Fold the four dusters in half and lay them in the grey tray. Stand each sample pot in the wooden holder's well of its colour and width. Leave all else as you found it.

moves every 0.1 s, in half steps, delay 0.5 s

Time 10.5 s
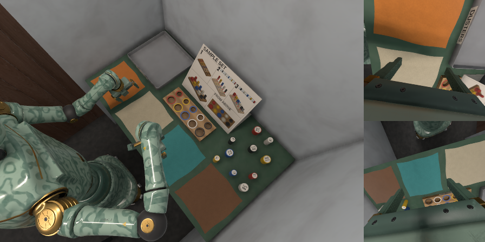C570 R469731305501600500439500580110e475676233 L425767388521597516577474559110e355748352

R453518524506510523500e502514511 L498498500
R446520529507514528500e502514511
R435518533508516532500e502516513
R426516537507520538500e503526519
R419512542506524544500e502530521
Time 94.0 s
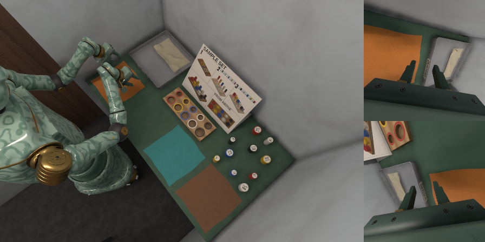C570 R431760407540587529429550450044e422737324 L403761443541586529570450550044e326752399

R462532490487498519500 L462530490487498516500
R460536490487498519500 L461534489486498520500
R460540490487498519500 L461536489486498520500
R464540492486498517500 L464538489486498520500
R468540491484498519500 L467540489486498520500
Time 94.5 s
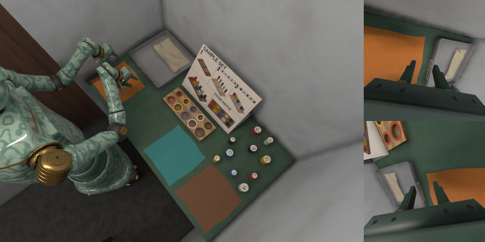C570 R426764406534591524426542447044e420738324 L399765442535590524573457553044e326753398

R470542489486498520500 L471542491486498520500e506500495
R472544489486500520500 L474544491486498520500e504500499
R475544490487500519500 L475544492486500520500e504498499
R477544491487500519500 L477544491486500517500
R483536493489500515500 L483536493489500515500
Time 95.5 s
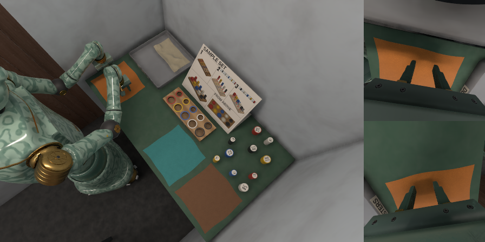C570 R411786402501600501420501440044e411740328 L384786437501600501580499560044e329754394

hold
hold
R500504500 L500502500
R502508499 L498508501
R502510499 L498510501498498501500
R502508499 L500510500
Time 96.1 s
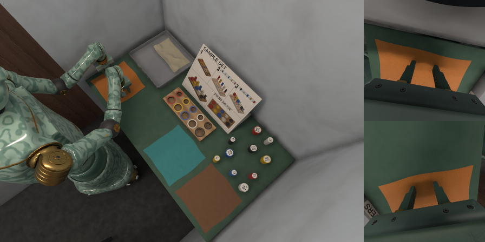C570 R411787401500600500420500440044e411739328 L384787437500600500580500560044e329754394

R502508499 L502508499
R502508499 L500508500
R500506500
L499502498
hold
hold
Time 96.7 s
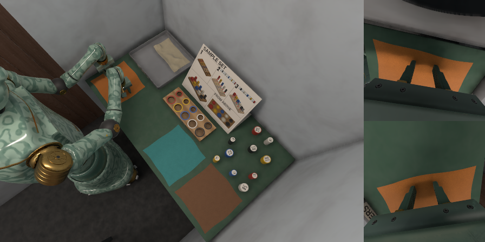C570 R411789401500600500420500440044e411740328 L384790437499600500579501561044e328754395

hold
R500502500 L500502500
R500504500 L500504500
R499506498 L500506500
L500506500
L500508500
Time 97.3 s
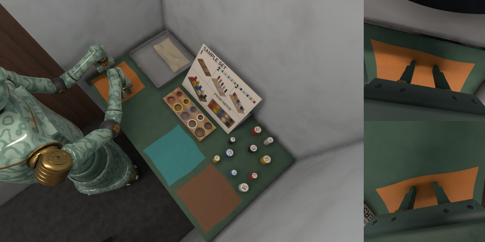C570 R411790401500600500420500440044e411740328 L384791437500600500579501561044e328754395

hold
hold
L499506498
R499508498
hold
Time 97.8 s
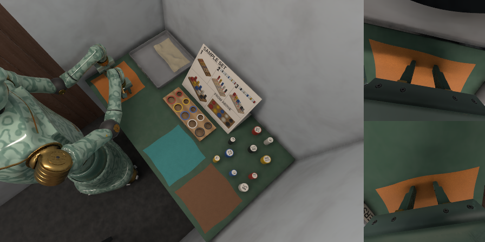C570 R411791401501600500420501440044e411740328 L384791437500600500579500561043e327754395

R499506498
hold
hold
hold
L500506500500500500500
hold
L499506498500500500500
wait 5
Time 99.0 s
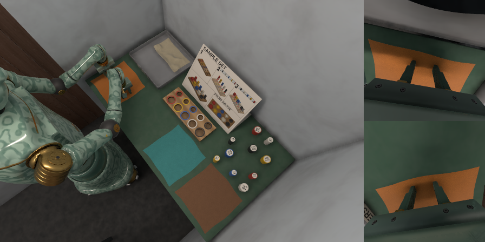C570 R411791401501600500420501440044e411740328 L384792437501600501579499561044e327754395

hold
R499506498498500501493 L500506500500500500494
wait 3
R499506498501500502493 L499504498500500500493
hold
R499508498498500501500 L500506500500500500497
hold
R499506498498500501493 L500506500500500500495
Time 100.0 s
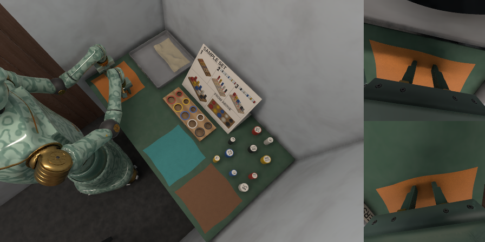C570 R411791401500600500420500440037e411740328 L384792437501600500579499561038e327754395

hold
hold
hold
R499506498500500500494 L500506500500500500494
hold
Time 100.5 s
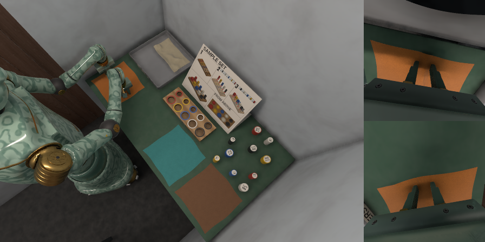C570 R411791401500600500420500440024e411740328 L384792437501600500579499561025e327754395

hold
R500508500
R500508500498500501495 L500504500500500500494
L500506500
R502506499
R502506499500500500497
R502506499500500500493 L500506500500500500493
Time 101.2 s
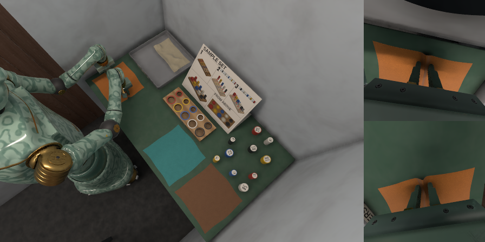C570 R411791401500600501420501440019e411740328 L384792437501600500580499561020e327754395

R500506500500500500494 L500506500500500500493
L500506500500500500495
R500506500500500500495
hold
hold
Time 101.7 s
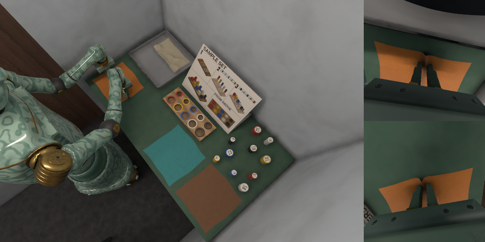C570 R411791401500600500420500440004e411739328 L384792437501600500580499561005e327754395

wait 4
R500502500502500499500 L499502498502500499500
R500496500503500497500 L497496500503500497500
R499488498503500495500 L497488500503500495500
R499478498505500493500 L500478500505500493500
R500472497508500491500 L502470499506500492500
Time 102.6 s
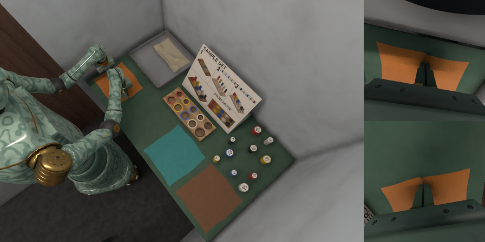C570 R411791401500600500420500440002e411739328 L384792437501600501580499561002e327754395

R502468499509500489500 L502466499508500491500
R501464502508500488500 L501462502509500489500
R503460503510500487500 L501460502511500488500
R503456503511500485500 L504456502511500485500
R504456502511500485500 L507454502511500485500
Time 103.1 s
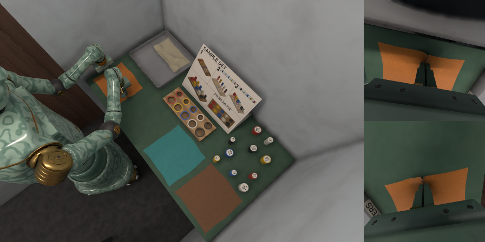C570 R411786401506600505421507440002e411741326 L384787437506600504579492560002e325755394

R507454502511500485500 L508452503511500485500e493502504
R510452505511500485500 L508452503511500485500
R512452505510500484500 L510452505511500485500
R511454504510500484500 L511454504511500485500
R512456505511500485500 L514458504511500485500
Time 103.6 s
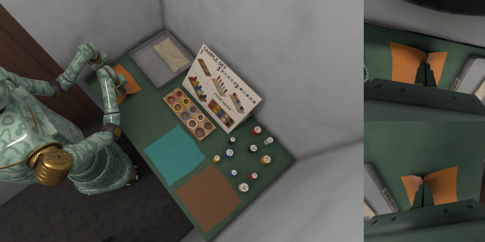C570 R412776402518597514422523441002e411743324 L385776438518597514577477559002e324757391

R514460507510500487500 L514462504512502487500
R515466505510500487500 L515466505512502487500
R515472505510500487500 L515470505510500487500
R519476507511500488500 L519474507508500488500
R523476512509500489500 L522478510508500488500
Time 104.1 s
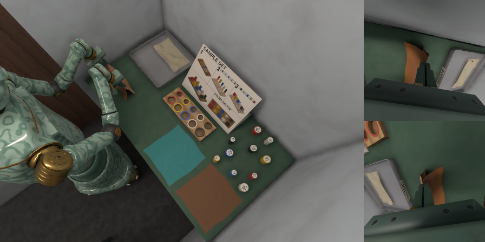C570 R415763403531592524427539444002e412743324 L388764439531592523573461556002e323757392

R529478515506500489500 L529480515509500489500
R534480518506500489500 L531480518509500489500
R538482520509500489500 L535480520508500491500
R540482521509500489500 L540482521506500489500
R540486521508500491500 L540484521508500488500e502486524
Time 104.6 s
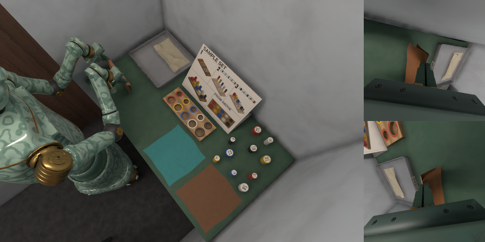C570 R420756405541586532432552449002e416741325 L392756441541586531568448552002e322756395

R538490523508500491500 L537490521508500491500
R533492519506500492500 L531492521506500492500
R529494515506500495500 L527494516505500493500
R522496510505500496500 L520496511505500493500
R515496508e514488498 L514498507
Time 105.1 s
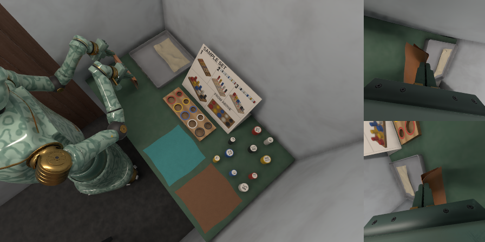C570 R431751411549578537437562453002e423735325 L403752447549578538562438547002e324753400

R508498503500500497500 L505498503
L501498502
hold
hold
hold
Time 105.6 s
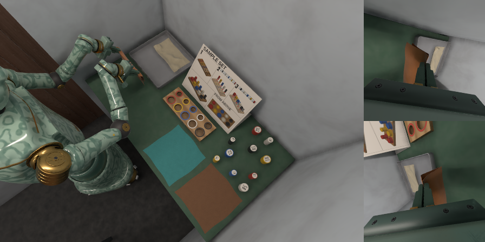C570 R437750415553575540440566455002e427731326 L409751450553575540559434545002e326751403

hold
hold
hold
B502500500
B505499500
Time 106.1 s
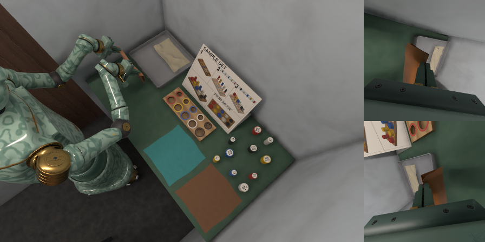C570 R437750415553575540440566455002e427731326 L409751450553575540559434545002e326751403

B507498501
B507498501
B506498501
L499498498 B504499500
hold
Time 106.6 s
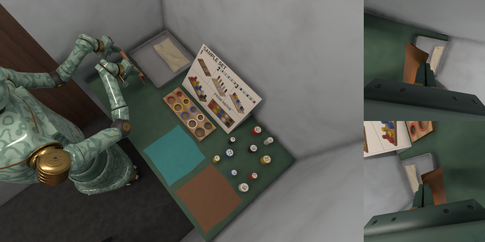C570 R438750416553575540440567455002e428731326 L410751451553575540559433545002e327751403

hold
hold
hold
hold
hold
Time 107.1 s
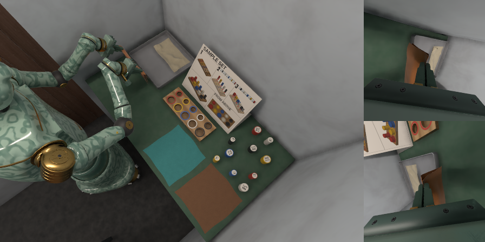C570 R440750417553575540440566455002e430731328 L412751452553575540559434546002e329751405

hold
hold
hold
hold
hold
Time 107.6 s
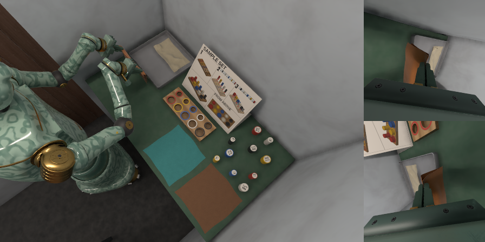C570 R440750417553575540440566455002e430731328 L412751452553575540559434546002e329751405

hold
hold
hold
hold
hold
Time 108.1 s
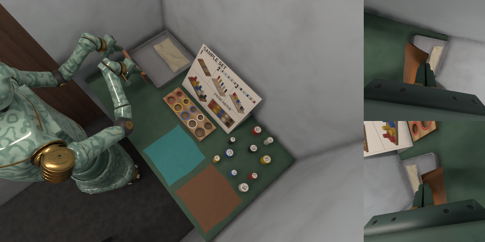C570 R440750417553575540440566455002e430731328 L412751452553575540559434546002e329751405

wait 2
B501496500
B504485500
B508475500
B508473500
B505483500
B503494500
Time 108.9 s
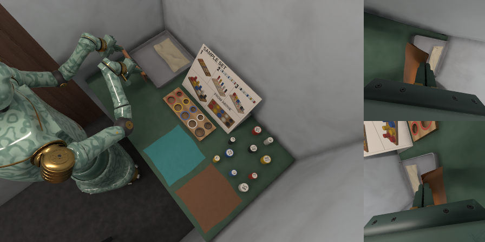C570 R441750417553575540441567455002e431731327 L413751452553575540559433546002e329751404

B503500500
B506501500
B510500500
B513498500
B516498501
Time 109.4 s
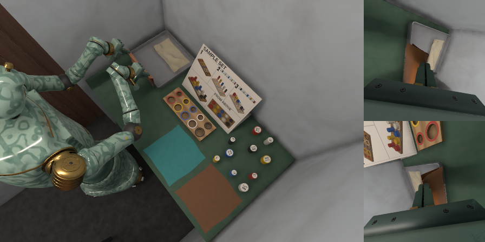C570 R450750411553575540440566455002e440731322 L422751447553575540559434545002e338751399

B518498501
B520498501
B522497501
B524497502
B525497502
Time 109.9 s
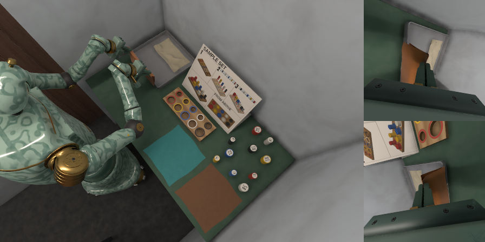C570 R454750415553575540440566455002e444731326 L426751451553575540559433546002e342751403

B526497501
B527497501
B527497501
B527497501
B526497501
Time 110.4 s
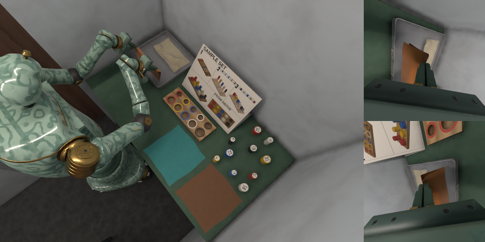C570 R464750424553575540441566455002e454731334 L436751459553575541559434546002e352751410

B525497502
B523497502
B522497501
B520498501
B517498501
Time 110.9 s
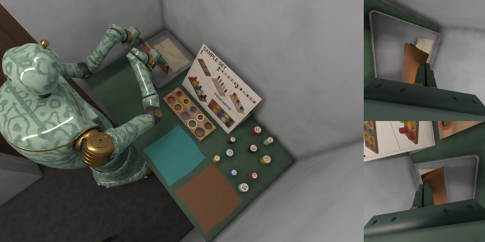C570 R475750433553575541441566454002e465731343 L447751468552575541559434546002e363751419

B514498501
B512498500
B510499500
B506500500
hold
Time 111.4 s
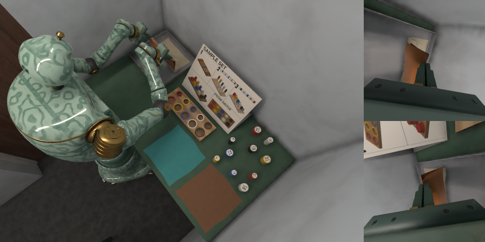C570 R482750440552575541441566454002e474731351 L454751475552575541559434546002e371751426

hold
hold
hold
hold
hold
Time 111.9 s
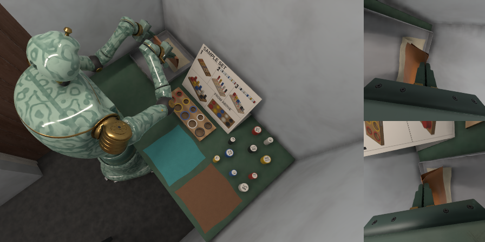C570 R486750443552575541441566454002e477731353 L457751478552575541559434547002e375751428

hold
hold
hold
hold
hold
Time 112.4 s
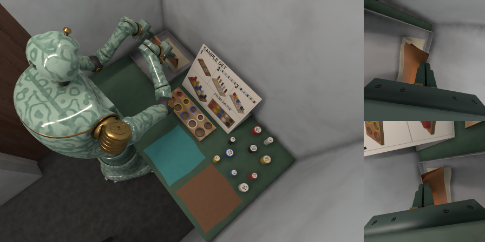C570 R485750443552575541441566454002e477731353 L457751477552575541559434546002e374751428

hold
hold
hold
R501498502 L501498502
R504498505 L505498506
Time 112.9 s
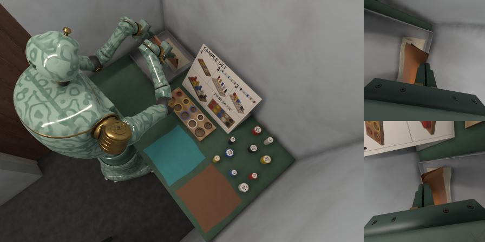C570 R485750443552575541441566454002e477731353 L457751477552575541559434546002e374751428

R508498509 L508500509
R510500512502500499500 L510500512502500499500
R512500514 L513498515
R514498517502500499500 L514498517502502499500
R517498520502500499500 L517498520503502497500
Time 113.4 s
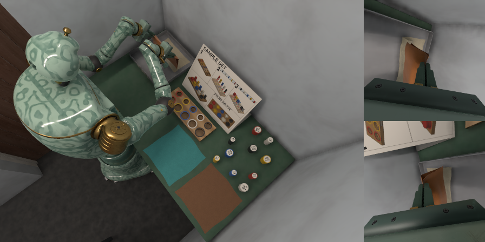C570 R486750443552575541441566454002e477731354 L458751478552575541559434546002e375750429

R517500520503500497500 L518500522
R517500520 L518500522500500497500
R517500520500502497500 L517498520502500496500
R517500520500502497500 L517500520
R518500519503500497500 L517500520503502497500
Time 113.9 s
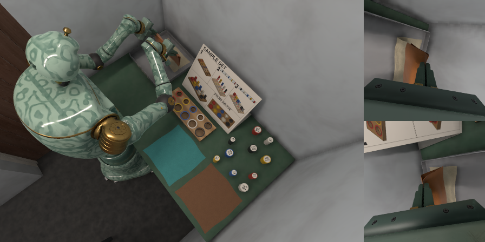C570 R490750448553574541442567455002e478727356 L462751483553574542558432545002e377748431

R518500519503500497500 L518500519
R517500517 L518500519
R517500517502500499500 L517500517502500499500
R517502517503500497500 L517500517503502497500
R518502516 L517500517
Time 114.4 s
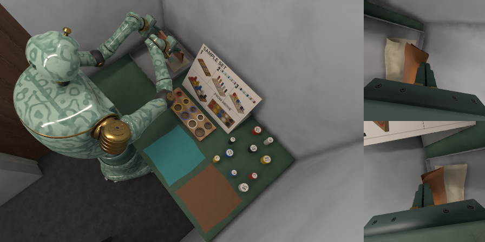C570 R494750453555572542443569456002e477723359 L466751488555572542557431544002e379745434

R517502517 L517504517
R518508516 L518508519
R520512517 L520512517
R518516516 L518516516
R516518513 L514518514
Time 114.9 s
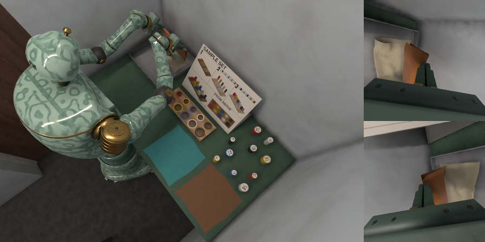C570 R499751458556571543444571457002e476719362 L471752493556571543557429542002e382741437

R512518508 L508520509
R505520503 L504520505
R497524497 L497522497500500500500
R492524494498502501500 L492524494498500501500
R490524491 L488524492
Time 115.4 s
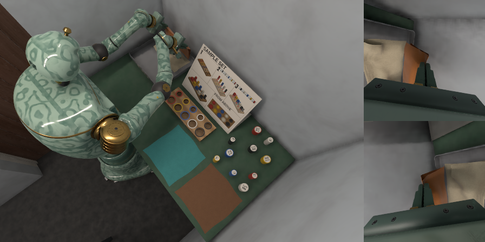C570 R504755463556571543444571457002e473715366 L477756498556571543557429542002e386737438

R485524489497500503500 L487524490498500501500e484510500
R484522487 L484522487497500503500
R484518487500500503500 L483518488
R483518486498500504500 L481518487500500503500
R482518484 L481516487500500503500
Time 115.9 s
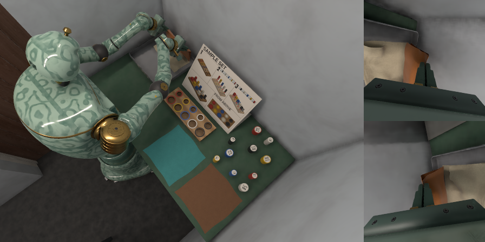C570 R504761463556571542443570457002e471717367 L476762498556571542557430543002e385739437

R482518484497500503500 L480518485498500504500
R483520486497500503500 L483518486497500503500
R484518487497500503500 L481520487497498503500
R483520486497500503500 L483520488498500504500
R483520486498500504500 L484520487497500505500
